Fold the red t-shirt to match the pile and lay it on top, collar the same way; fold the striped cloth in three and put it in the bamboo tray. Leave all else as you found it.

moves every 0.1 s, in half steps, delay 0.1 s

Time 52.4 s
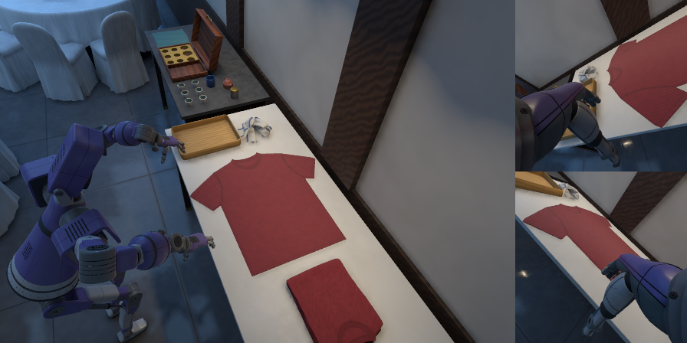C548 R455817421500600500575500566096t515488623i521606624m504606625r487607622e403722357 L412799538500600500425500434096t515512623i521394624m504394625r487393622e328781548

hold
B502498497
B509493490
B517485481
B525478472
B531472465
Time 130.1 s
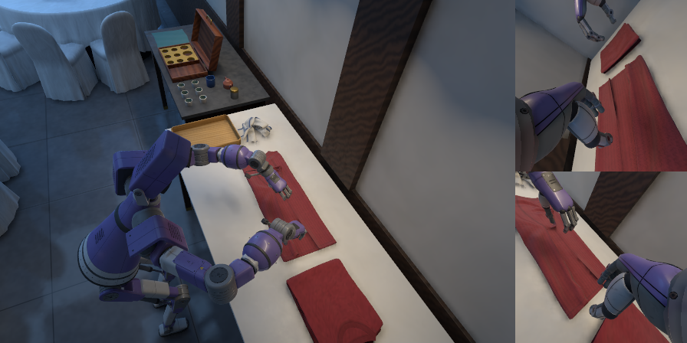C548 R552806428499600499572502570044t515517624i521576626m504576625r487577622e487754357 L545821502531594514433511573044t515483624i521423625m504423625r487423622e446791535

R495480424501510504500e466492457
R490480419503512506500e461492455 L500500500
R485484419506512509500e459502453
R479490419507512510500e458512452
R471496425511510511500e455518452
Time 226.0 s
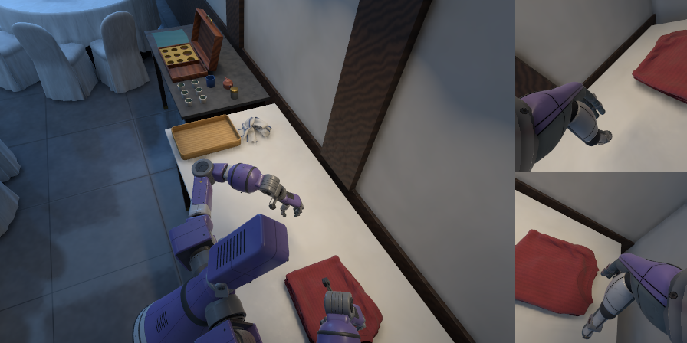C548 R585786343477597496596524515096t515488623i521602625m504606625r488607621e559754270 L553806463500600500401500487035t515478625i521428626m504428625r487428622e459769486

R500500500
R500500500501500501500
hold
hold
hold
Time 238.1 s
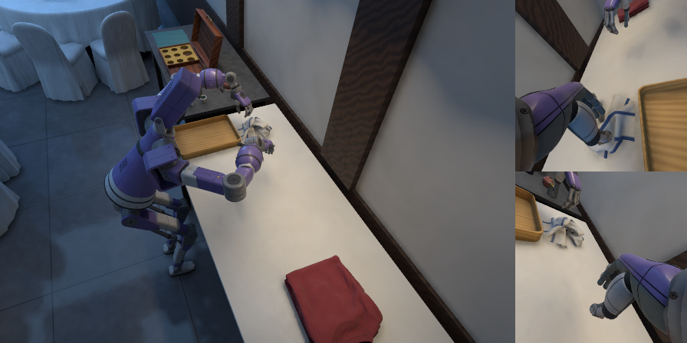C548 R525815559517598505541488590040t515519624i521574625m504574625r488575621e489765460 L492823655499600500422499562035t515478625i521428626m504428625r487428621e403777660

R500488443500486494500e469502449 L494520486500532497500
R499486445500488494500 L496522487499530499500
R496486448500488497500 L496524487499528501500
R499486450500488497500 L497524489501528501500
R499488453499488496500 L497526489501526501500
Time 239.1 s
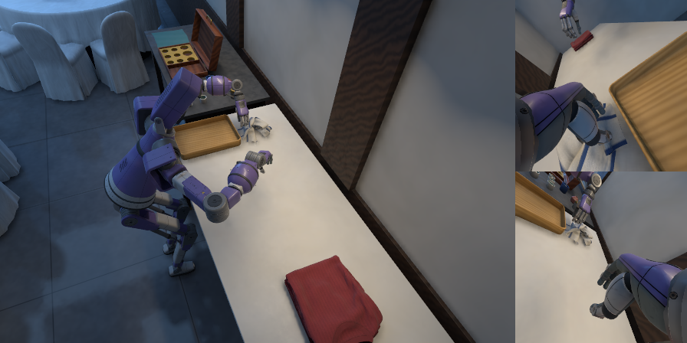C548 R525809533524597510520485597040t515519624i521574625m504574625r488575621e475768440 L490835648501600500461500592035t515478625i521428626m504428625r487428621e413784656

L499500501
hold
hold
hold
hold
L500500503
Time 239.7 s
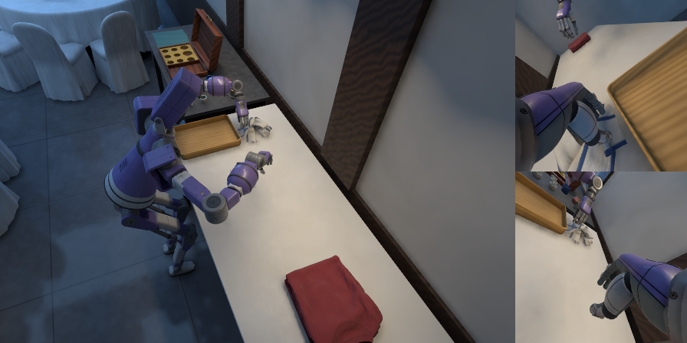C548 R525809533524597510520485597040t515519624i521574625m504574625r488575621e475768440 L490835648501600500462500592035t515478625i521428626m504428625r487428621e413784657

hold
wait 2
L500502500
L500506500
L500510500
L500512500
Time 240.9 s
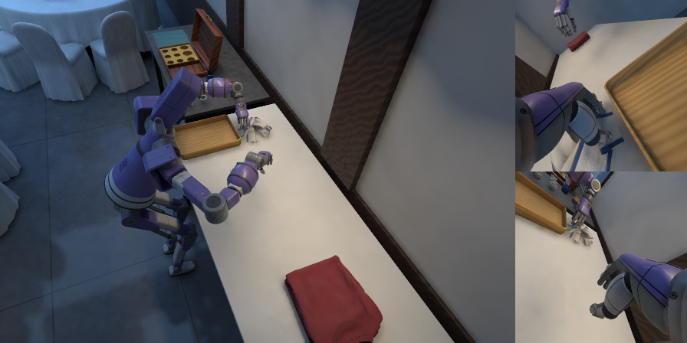C548 R524809533524597510520485597040t515519624i521574625m504574625r488575621e475768440 L489839649501600500462500592035t515478625i521428626m504428625r487428622e413785656

L500512500
L501510501
L500510500
L499512501
L499512501
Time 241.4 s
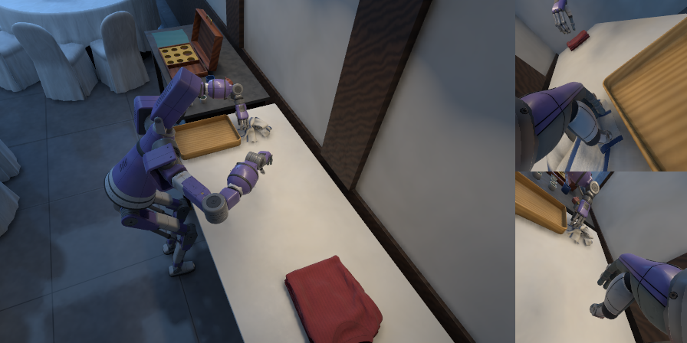C548 R525809533524597510520485597040t515519624i521574625m504574625r488575621e475768440 L489842649501600500462500592035t515478625i521428626m504428625r487428621e413786656

L500512500
L500512500
L499510501499500501500
L499510501
L500512500
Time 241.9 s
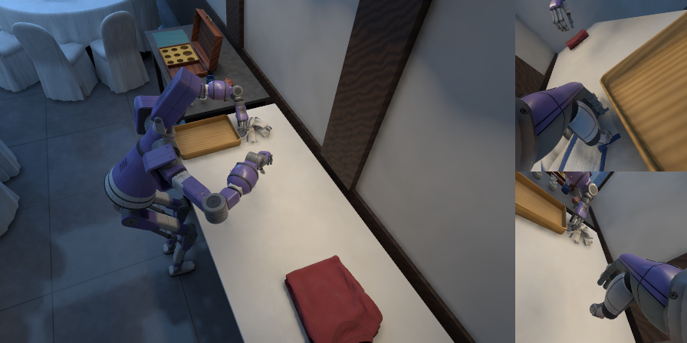C548 R525809533524597510520485597040t515519624i521574625m504574625r488575621e475768440 L489845649500600500462500592035t515478625i521428626m504428625r487428621e414788655

L501512501
L500512503
L499512501
L500508500
hold
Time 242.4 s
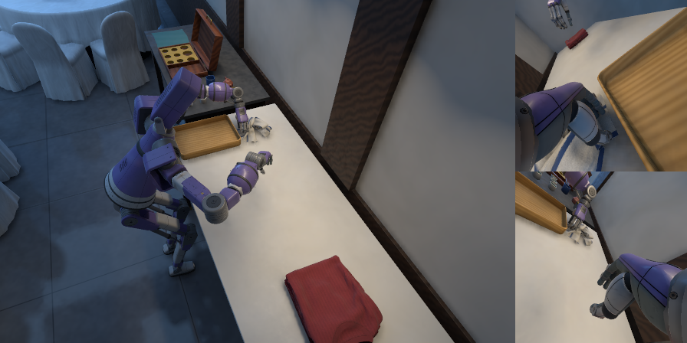C548 R525809533524597510520485597040t515519624i521574625m504574625r488575621e475768440 L489848650500600500462500592035t515478625i521428626m504428625r487428621e414789655

hold
hold
L499502499
L500504500
L500506500
L500506500
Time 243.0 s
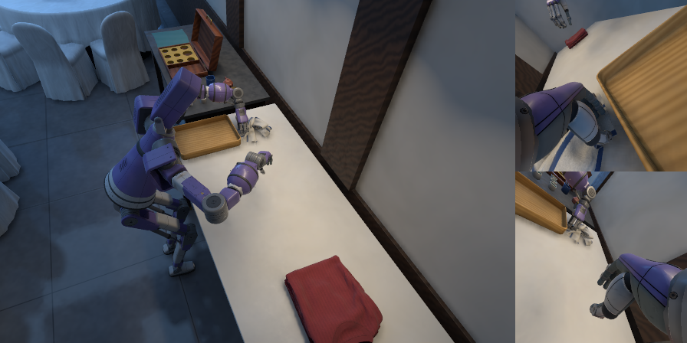C548 R525809533524597510520485597040t515519624i521574625m504574625r488575621e475768440 L489849649500600500462500592035t515478625i521428626m504428625r487428621e414789655

L500506500
L500506500
L500506500
L500506500
L500506500t499500500r500499500
L500508500
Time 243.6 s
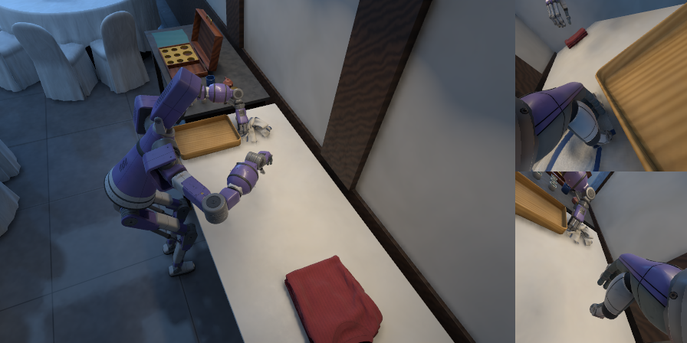C548 R524809533524597510520485597040t515519624i521574625m504574625r488575621e475768440 L489850649500600499462501592035t515479624i521429625m504428625r487427621e414790654

Lt499501500
L500506500
hold
Li500499500
L499506501
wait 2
Lt500495500i500505500m500505500r500505500
hold
Lt500495500r500505500
Lt500495500i500505500m500505500r500505500
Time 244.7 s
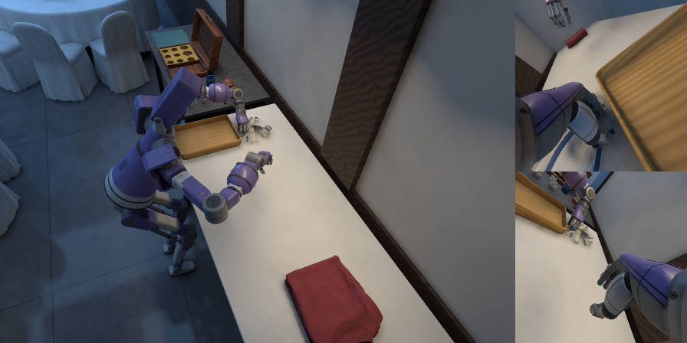C548 R524809533524597510520485597040t515519624i521574625m504574625r488575621e475768440 L489850649500600500462501592027t515475624i521432625m504432625r487432621e414790655

Li500505500m500505500r500505500
Lt500495500i500505500m500505500r500505500
Lt500495500i500505500m500505500r500505500
Lt500495500i500505500m500505500r500505500
L500508500t500495500i500505500m500505500r500505500
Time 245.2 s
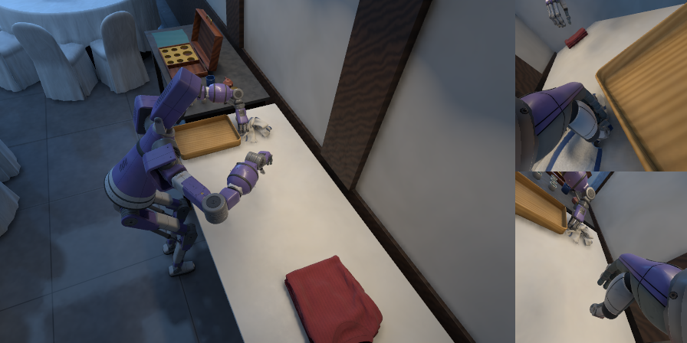C548 R524809533524597510520485597040t515519624i521574625m504574625r488575621e475768440 L489850649500600500462500592014t515469625i521439625m504440625r487439622e414790655

Lt500495500i500505500m500505500r500505500
L499506501t500495500i500505500m500505500r500505500
Lt500494500i500505500m500505500r500505500
Lt500494500i500505500m500505500r500505500
Lt500494500i500505500m500505500r500505500
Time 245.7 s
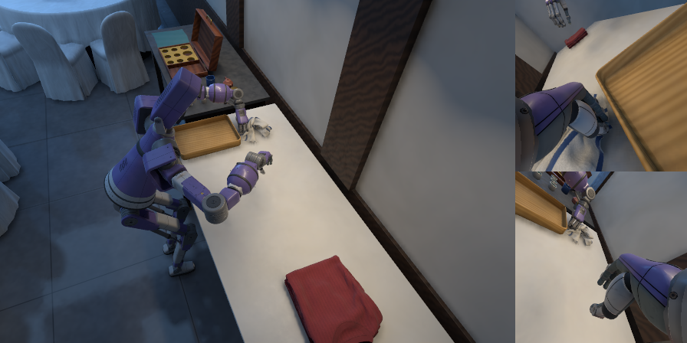C548 R524809533524597510520485597040t515519624i521574625m504574625r488575621e475768440 L489850649500600500462500592001t515463625i521447626m504447626r487448622e414790655

Lt500492499i500506499m500506499r500505500
Lm500504499r500505500
Lt502479493i499511496m501506497
Lt504464483i498520491m501510494
L500506500t506454473i497526486m501514492
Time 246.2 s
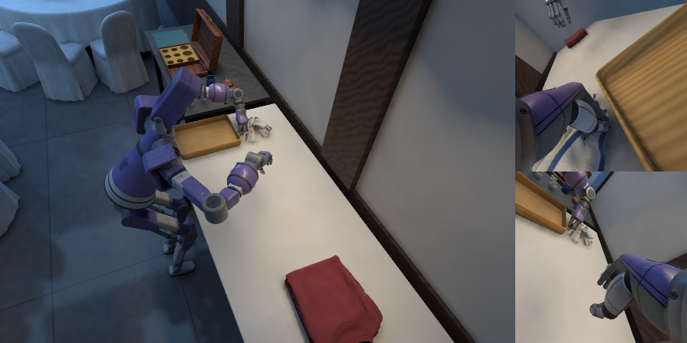C548 R524809533524597510520485597040t515519624i521574625m504574625r488575621e475768440 L489850649500600500462500592000t514461625i521448626m504450625r487453622e414790655

hold
Lt507456474
hold
hold
L501486501
L504472501501500499500
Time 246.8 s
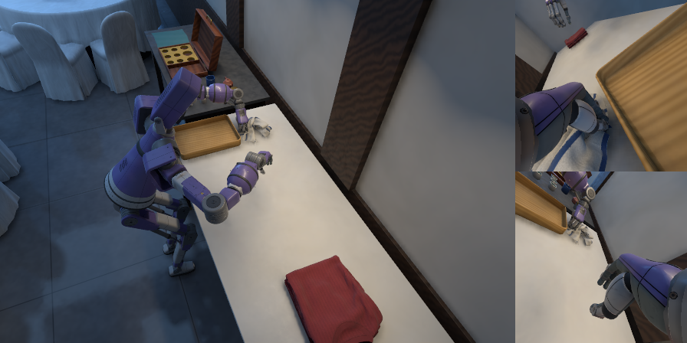C548 R524809533524597510520485597040t515519624i521574625m504574625r488575621e475768440 L489850649500600500462500592000t515460625i521448626m507449626r487453622e415790655

L507460501
L507454501501500499500
L507448501501500499500
L508448500501498496500
L508444497503498494500
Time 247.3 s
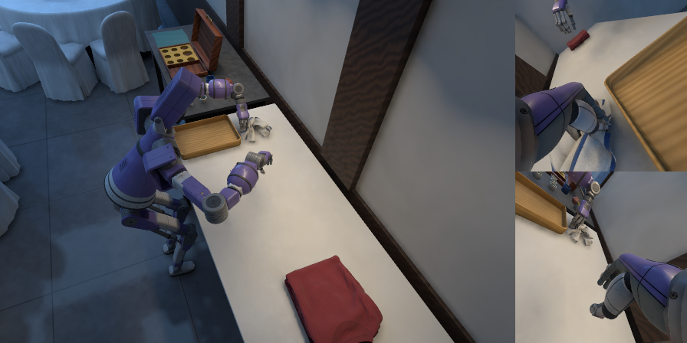C548 R525809533524597510520485597040t515519624i521574625m504574625r488575621e475768440 L491838650502600501462500592000t515460625i521448626m507449626r487453622e414785656

L507440496503500494500
L509438494501500493500e494470506
L510436493503498492500
L511436492503498492500
L514434489503498492500
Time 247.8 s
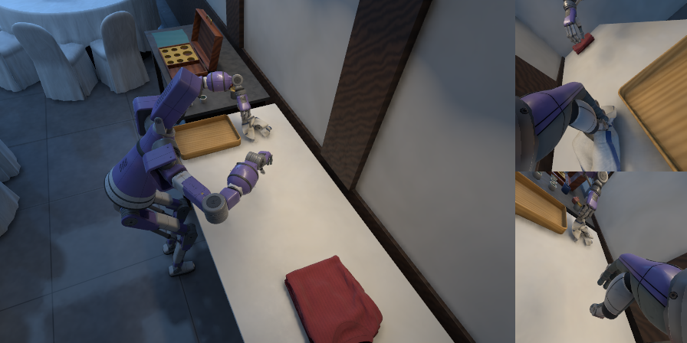C548 R525809533524597510520485597040t515519624i521574625m504574625r488575621e475768440 L494821648509600504460500592000t515460625i521448626m507449626r487453622e412778657

L514434486503498492500
L514436486503498492500
L516434485504498490500
L514440483503498492500e506472497
L516440482503498492500e507472496
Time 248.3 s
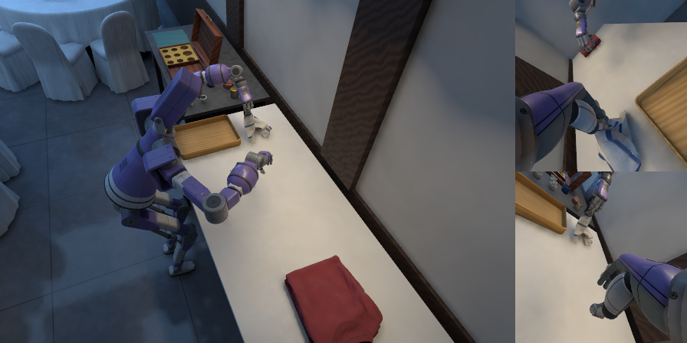C548 R524809533524597510520485597040t515519624i521574625m504574625r488575621e475768440 L498803645517598508459500591000t515460625i521448626m507449626r487453622e413771657

L517442483503498492500e509476494
L516446482503500492500e514476494
L516448482503500492500e509476494
L514452483503498494500
L514454483503498494500
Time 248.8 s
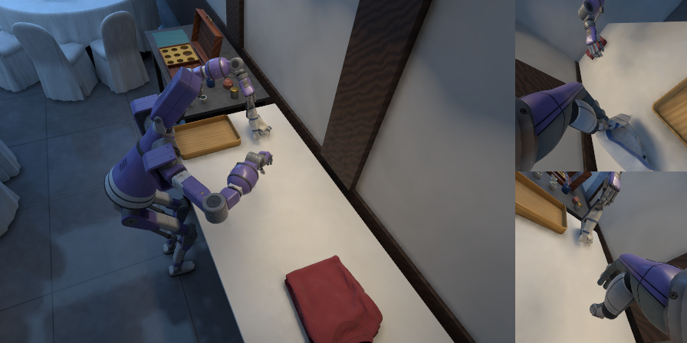C548 R525809533524597510520485597040t515519624i521574625m504574625r488575621e475768440 L503786639525596511458501591000t515460625i521448626m507449626r487453622e416764655

L514460483501498493500
L511468486
L506480492500500497500
L503494497501500499500
hold
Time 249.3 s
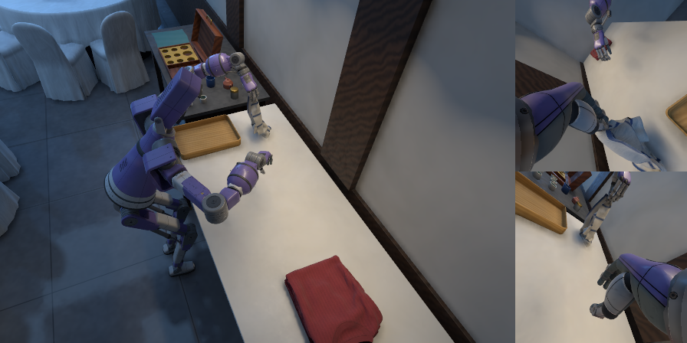C548 R525809533524597510520485597040t515519624i521574625m504574625r488575621e475768440 L506779636528595512457502590000t515460625i521448626m507449626r487453622e418762654

hold
hold
hold
hold
hold
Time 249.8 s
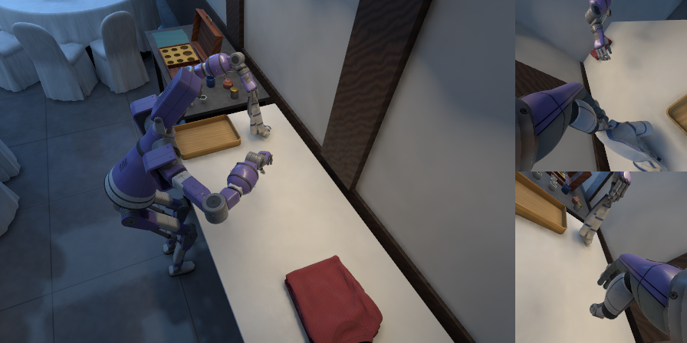C548 R525809533524597510520485597040t515519624i521574625m504574625r488575621e475768440 L506779636528595512457501590000t515460625i521448626m507449626r487453622e418762654

hold
hold
hold
hold
hold
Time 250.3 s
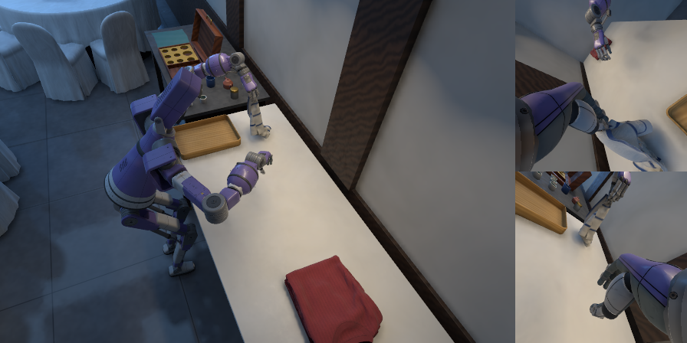C548 R525809533524597510520485597040t515519624i521574625m504574625r488575621e475768440 L506779637528595512457501590000t515460625i521448626m507449626r487453622e418762654

hold
hold
hold
hold
hold
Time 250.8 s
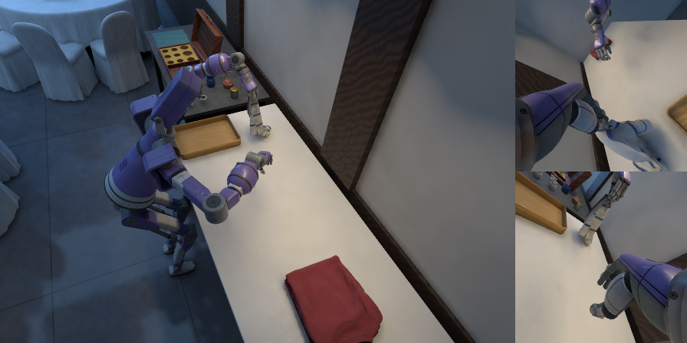C548 R525809533524597510520485597040t515519624i521574625m504574625r488575621e475768440 L506779637528595512457501590000t515460625i521448626m507449626r487453622e418762654

hold
hold
hold
hold
hold
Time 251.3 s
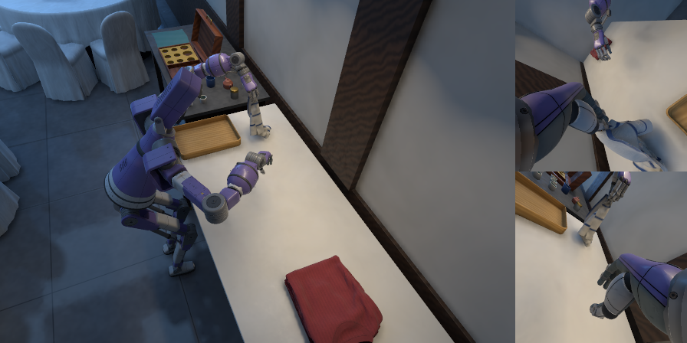C548 R525809533524597510520485597040t515519624i521574625m504574625r488575621e475768440 L506779637528595512457501590000t515460625i521448626m507449626r487453622e418762654

hold
hold
R497498497501500499500 L503484494501500496500
R493498493 L504468487503500494500
R492496489501500499500 L506460483503500494500
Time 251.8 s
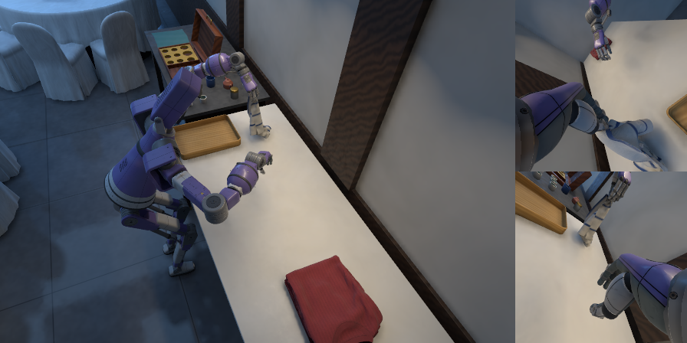C548 R524808533525596510520485597040t515519624i521574625m504574625r488575621e474769439 L506777636530595513457502590000t515460625i521448626m507449626r487453622e418760653

R492496489500500497500 L509458480503500492500
R490496490501500496500 L510454479503500492500
R490496490 L509452477504500490500e503472492
R490496487501500499500 L507448476504500490500
R487494487501500496500 L509446475504500490500
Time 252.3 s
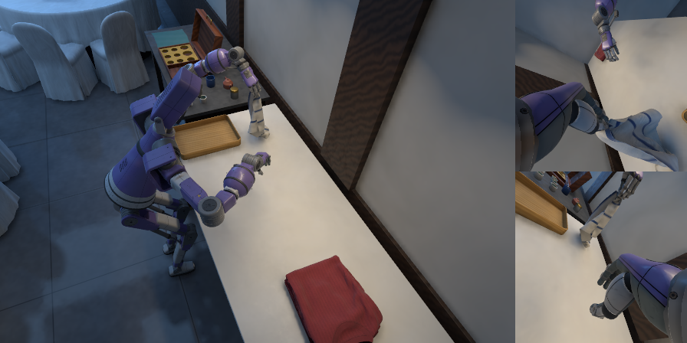C548 R522807530527596511519483597040t515519624i521574625m504574625r488575621e470769436 L509765630537592516457502590000t515460625i521448626m507449626r487453622e420754651

R487494487501500496500 L511446472504500490500
R489494486503500497500 L511442469504500487500
R489494486503500497500 L511442469506500489500
R486494486501500496500 L510442468506502489500
R487494484 L510440465504502487500
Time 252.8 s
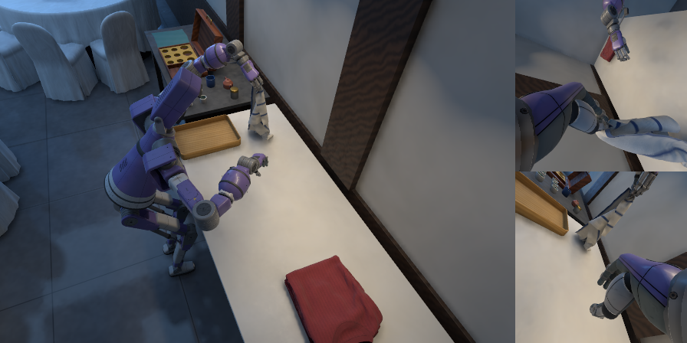C548 R518805526531594513519481596040t515519624i521574625m504574625r488575621e465771432 L512749622546587519458502591000t515460625i521448626m507449626r487453622e424747646

R487494484500500497500 L510442468503500489500e509464477
R486494486501500496500 L510442468504500490500
R486494486501500496500 L510442465506500489500
R489494486501500496500 L510444465504500490500
R489494486503500497500 L510446465504500490500
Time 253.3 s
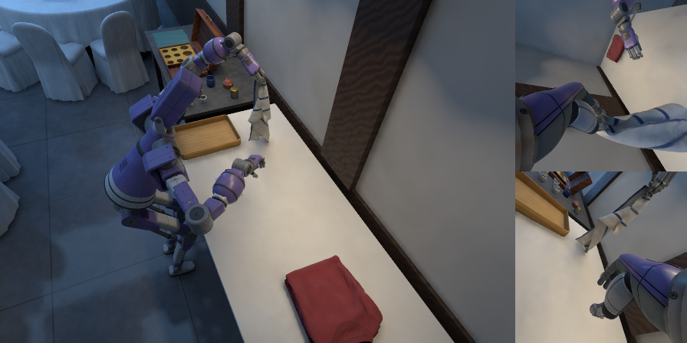C548 R515804522535593514518479596040t515519624i521574625m504574625r488575621e459772428 L515731612555580523458503591000t515460625i521448626m507449626r487453622e427738638

R487494487503500497500 L510448465504500490500
R487496487 L507450465504500490500
R490496487500500497500 L509452466503500492500
R492496489501500496500 L509456469503500492500
R490496490 L507460470503500492500
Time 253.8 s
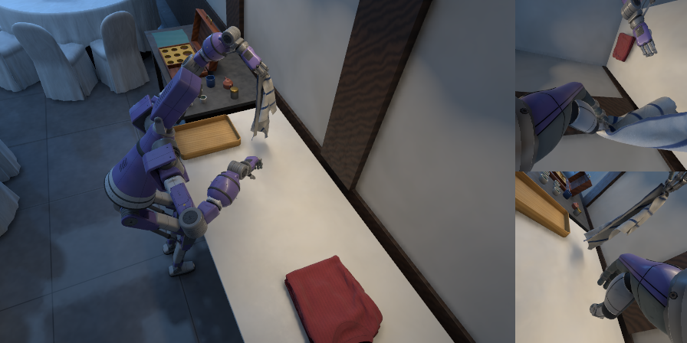C548 R512802519537592515517477596040t515519624i521574625m504574625r488575621e453773425 L518718603561575525459503591000t515460625i521448626m507449626r487453622e430730629

R490496490501500499500 L506462472504500493500
R492496491 L507466473503500494500e500474469
R493496493500500497500 L504472476503500494500
R496496496 L503482486
hold
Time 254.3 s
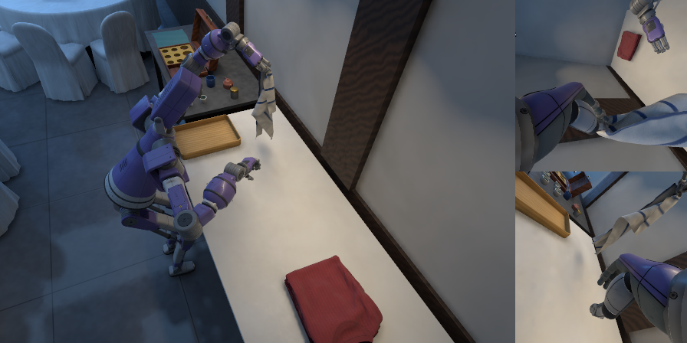C548 R510801516539591516517476596040t515519624i521574625m504574625r488575621e450774423 L519709596565571527459503591000t515460625i521448626m507449626r487453622e431725622

hold
hold
hold
hold
B498498500
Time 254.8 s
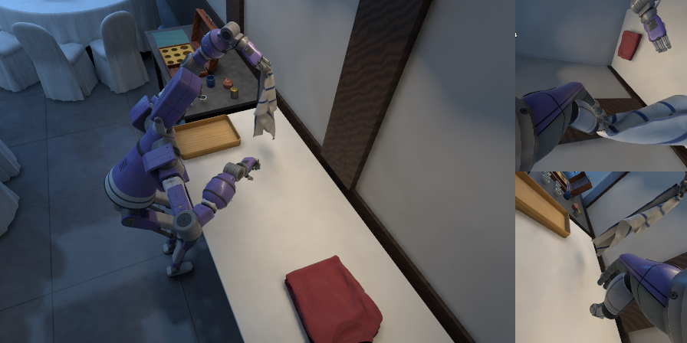C548 R510801516539591516517476596040t515519624i521574625m504574625r488575621e450774424 L520709596565571527459503591000t515460625i521448626m507449626r487453622e431725622

B494493500
B490487500
B485482500
B481478499
B478474499
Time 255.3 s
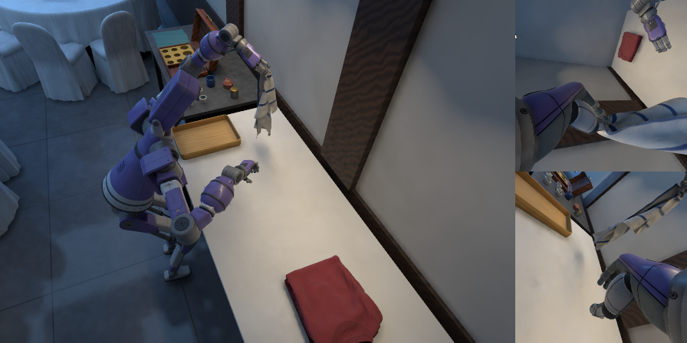C548 R507801508539591516517476596040t515519624i521574625m504574625r488575621e447774414 L517709588565571527459503591000t515460625i521448626m507449626r487453622e428725612

B476470500
B474468500
B472466499
B471465499
B470464499
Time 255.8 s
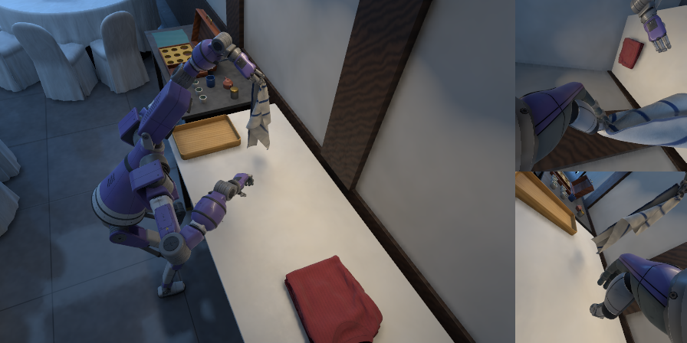C548 R501801487539591516517476596040t515519624i521574625m504574625r488575621e440774391 L511709567566571527459503591000t515460625i521448626m507449626r487453622e422725590

B471465500
B472466500
B474468499
B477472499
B479475500
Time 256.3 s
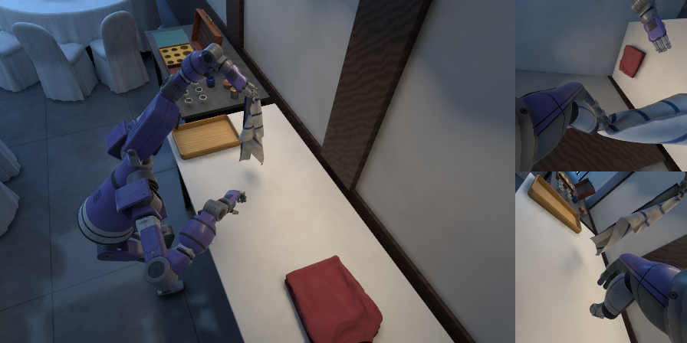C548 R494801462539591516517476595040t515519624i521574625m504574625r488575621e433774369 L504709542566571527459503591000t515460625i521448626m507449626r487453622e415725567

B482479500
B487484500
B491489500
B495494500
hold
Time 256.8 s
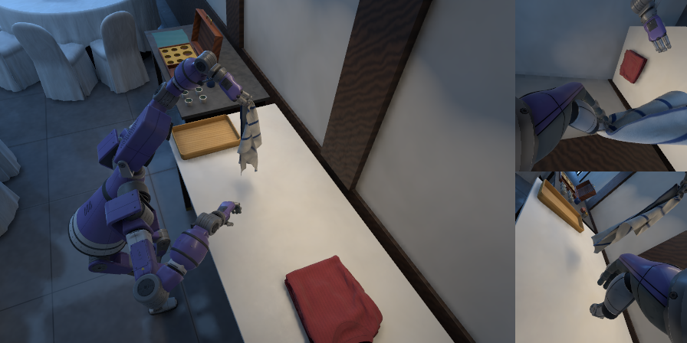C548 R490801451539591516517476595040t515519624i521574625m504574625r488575621e430774359 L500709531566571527459503591000t515460625i521448626m507449626r487453622e412725557

hold
hold
hold
hold
hold
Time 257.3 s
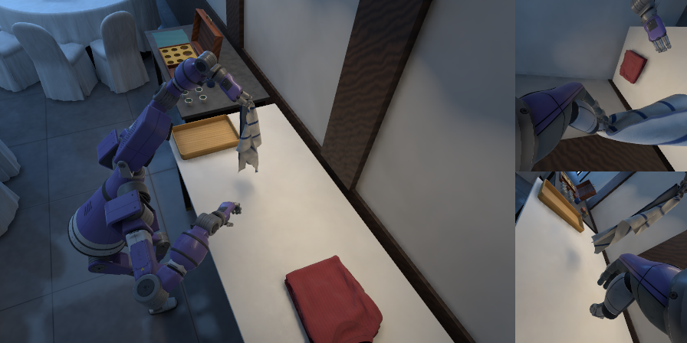C548 R490801451539591516517476595040t515519624i521574625m504574625r488575621e430774359 L501709531566571527459503591000t515460625i521448626m507449626r487453622e412725557

hold
hold
hold
hold
hold
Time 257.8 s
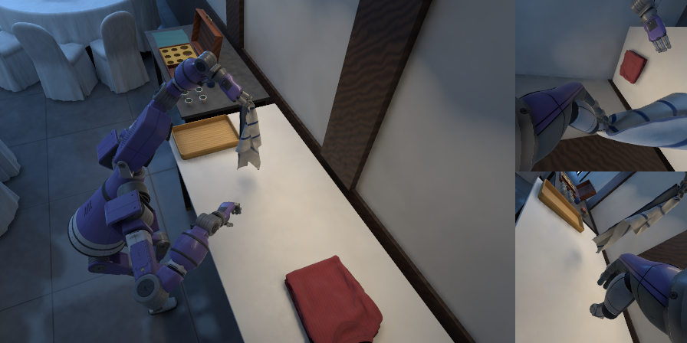C548 R490801451539591516517476595040t515519624i521574625m504574625r488575621e430774359 L500709531566571527459503591000t515460625i521448626m507449626r487453622e412725557

hold
hold
hold
hold
hold
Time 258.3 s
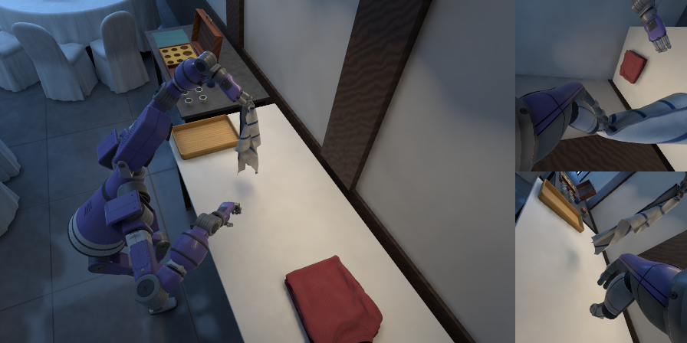C548 R490801451539591516517476595040t515519624i521574625m504574625r488575621e430774359 L500709531566571527459503591000t515460625i521448626m507449626r487453622e412725557

hold
hold
hold
hold
hold
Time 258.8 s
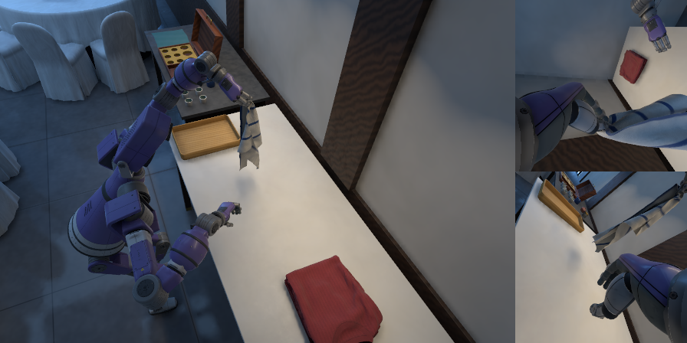C548 R490801451539591516517476595040t515519624i521574625m504574625r488575621e430774359 L500709531566571527459503591000t515460625i521448626m507449626r487453622e412725557

hold
hold
hold
hold
hold
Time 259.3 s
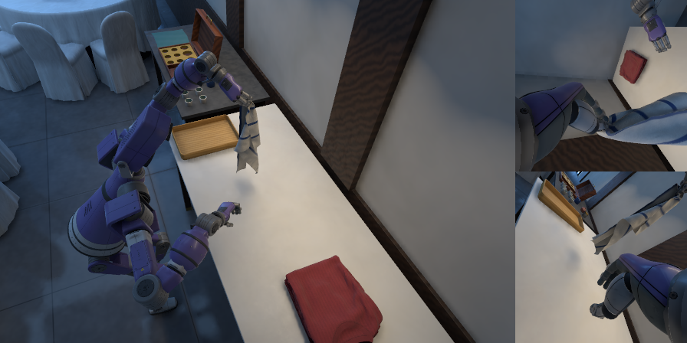C548 R490801451539591516517476595040t515519624i521574625m504574625r488575621e430774359 L500709531566571527459503591000t515460625i521448626m507449626r487453622e412725557

hold
hold
hold
hold
hold
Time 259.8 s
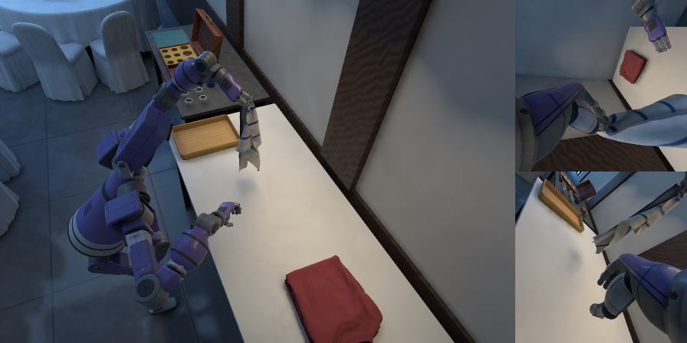C548 R490801451539591516517476595040t515519624i521574625m504574625r488575621e430774359 L500709531566571527459503591000t515460625i521448626m507449626r487453622e412725557

hold
hold
hold
hold
hold
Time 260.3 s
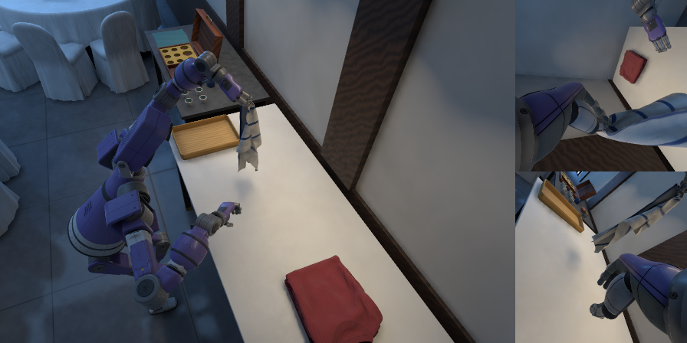C548 R490801451539591516517476595040t515519624i521574625m504574625r488575621e430774359 L500709531566571527459503591000t515460625i521448626m507449626r487453622e412725557

hold
hold
hold
hold
hold
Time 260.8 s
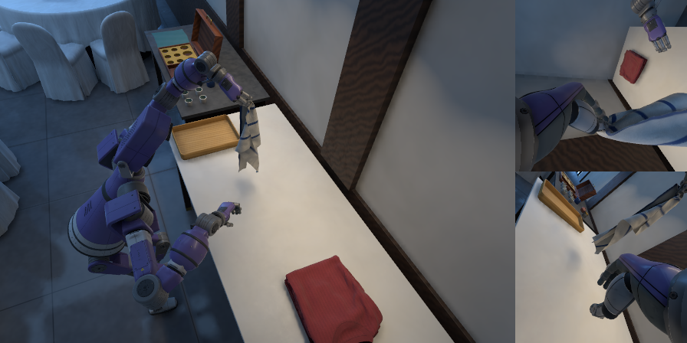C548 R490801451539591516517476595040t515519624i521574625m504574625r488575621e430774359 L500709531566571527459503591000t515460625i521448626m507449626r487453622e412725557

hold
hold
hold
hold
hold
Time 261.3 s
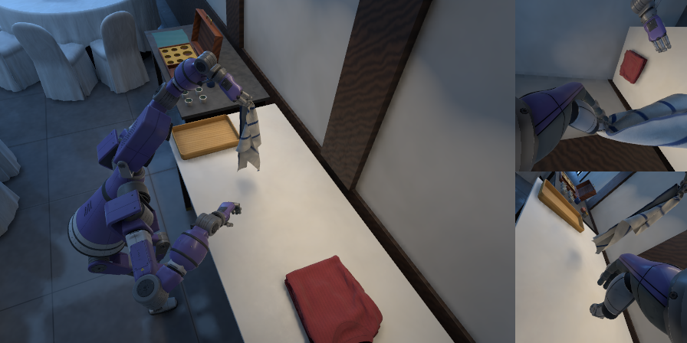C548 R490801451539591516517476595040t515519624i521574625m504574625r488575621e430774359 L500709531566571527459503591000t515460625i521448626m507449626r487453622e412725557

hold
hold
hold
hold
hold
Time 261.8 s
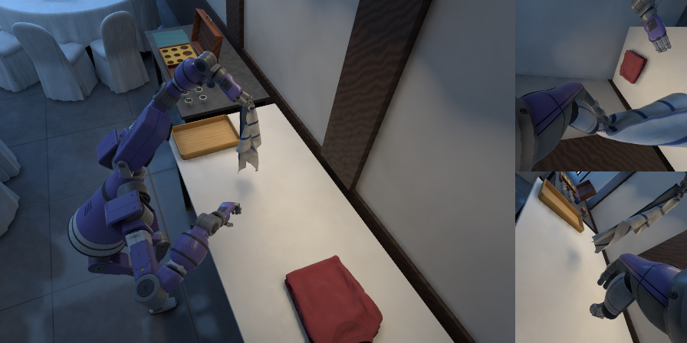C548 R490801451539591516517476595040t515519624i521574625m504574625r488575621e430774359 L500709531566571527459503591000t515460625i521448626m507449626r487453622e412725557

hold
Rm500499500
R497492503500496494500t500504500i500498500r500497500
R493484507501490487500t501517497i500491499m500495499
R491480511501486484500t500503500i500499500m500499500r500497500
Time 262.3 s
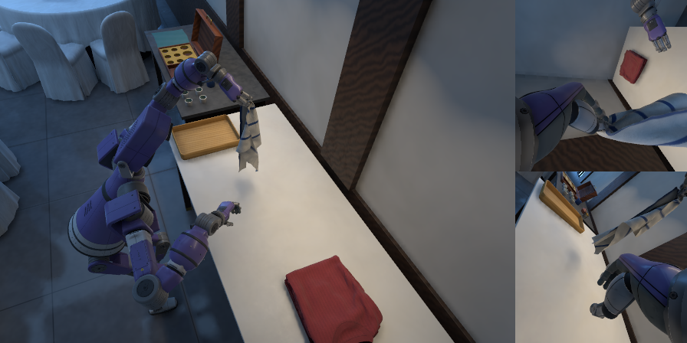C548 R489799452543589517513475596033t515524624i521571625m504572625r488573621e429774358 L500709531566571527459503591000t515460625i521448626m507449626r487453622e412725557

R491480514500486483500t501515496i500491498m500494498
R493478516501486482500t499493501i500503500m500501500
R496476518503484480500
R496474521501482479500i500505501
R494474525501482479500t500496501m500501501
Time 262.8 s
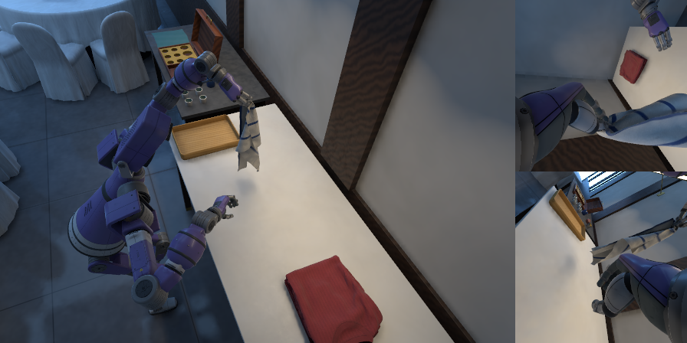C548 R488792457555579526494473596032t515524624i521571625m504571625r488572621e430774359 L500709531566571527459503591000t515460625i521448626m507449626r487453622e412725557

R497472528503482477500
R498470533502480476500
R501470535502480476500
R503468540503478475500
R503468540503478475500
